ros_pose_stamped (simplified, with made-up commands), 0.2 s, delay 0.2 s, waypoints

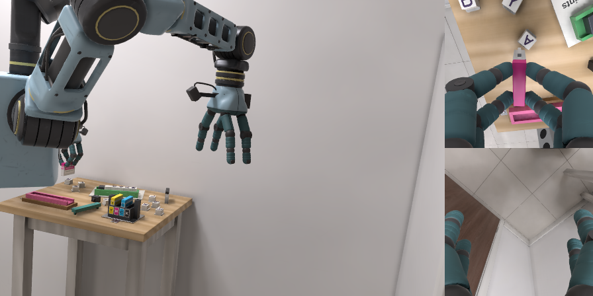R 398 -314 1135, 0 0 -100, 0 100 0, 112, tips 19 -66 131, 19 66 131, -19 66 131, -19 -66 131. L 257 552 918, 1 1 -100, 58 -82 0, 8, tips 19 13 130, 19 -12 131, -19 -12 130, -19 13 130. Base. Camera -35 -1015 1269, 52 84 -15, 85 -51 11
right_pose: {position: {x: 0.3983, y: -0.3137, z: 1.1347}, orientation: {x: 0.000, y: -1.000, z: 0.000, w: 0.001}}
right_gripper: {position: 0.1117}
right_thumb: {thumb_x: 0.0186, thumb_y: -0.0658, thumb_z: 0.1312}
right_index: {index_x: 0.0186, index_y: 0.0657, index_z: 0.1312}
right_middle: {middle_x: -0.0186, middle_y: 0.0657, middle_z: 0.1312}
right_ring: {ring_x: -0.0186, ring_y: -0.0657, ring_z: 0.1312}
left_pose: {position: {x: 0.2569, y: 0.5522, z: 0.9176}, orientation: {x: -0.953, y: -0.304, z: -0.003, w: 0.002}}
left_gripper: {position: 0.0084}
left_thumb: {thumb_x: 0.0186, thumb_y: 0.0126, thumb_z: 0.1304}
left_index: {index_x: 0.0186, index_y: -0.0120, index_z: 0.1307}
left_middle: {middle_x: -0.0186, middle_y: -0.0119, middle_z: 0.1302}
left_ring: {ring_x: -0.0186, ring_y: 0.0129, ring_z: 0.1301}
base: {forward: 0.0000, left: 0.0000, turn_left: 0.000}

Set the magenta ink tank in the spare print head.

right_pose: {position: {x: 0.3987, y: -0.3139, z: 1.1346}, orientation: {x: 0.000, y: -1.000, z: 0.000, w: 0.000}}
left_pose: {position: {x: 0.2994, y: 0.4408, z: 0.9295}, orientation: {x: -0.956, y: -0.293, z: 0.001, w: -0.002}}
left_gripper: {position: 0.0000}
left_thumb: {thumb_x: 0.0186, thumb_y: 0.0013, thumb_z: 0.1258}
left_index: {index_x: 0.0186, index_y: 0.0063, index_z: 0.1222}
left_middle: {middle_x: -0.0186, middle_y: 0.0050, middle_z: 0.1219}
left_ring: {ring_x: -0.0186, ring_y: -0.0035, ring_z: 0.1227}
base: {forward: 0.0001, left: -0.0002, turn_left: 0.000}
